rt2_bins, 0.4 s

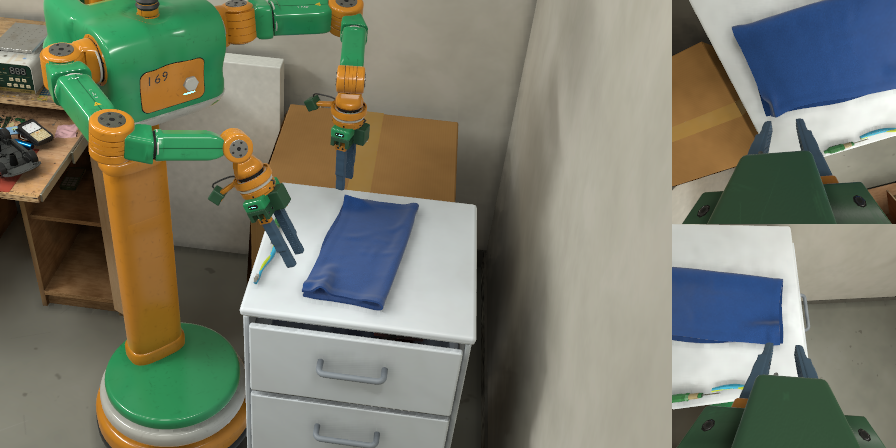R 482 38 95, 42 24 -88, 57 -82 4, 31. L 330 273 80, 0 0 -100, 49 -87 0, 34. Camera 1428 -646 1085, -61 50 -62, 61 79 5

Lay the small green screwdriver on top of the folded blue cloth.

0 101 60 149 115 150 126 90 121 101 132 126 127 69 146
